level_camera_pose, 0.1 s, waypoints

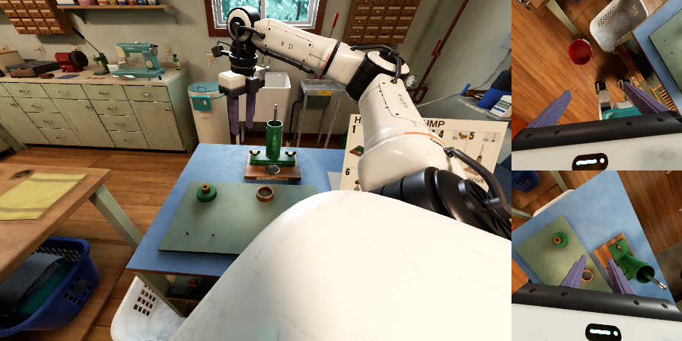R -43 273 538, -7 99 8, 69 -2 73, 51. L -310 204 -60, 0 100 0, 57 0 82, 128. Base. Head -55 40. Camera 492, 0 65 76, 100 0 0
R489568384493599508569498573051 L422551235500600500557500582128 B500500500 E500500

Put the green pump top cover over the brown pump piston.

R477581374494600506569499573051 E503500
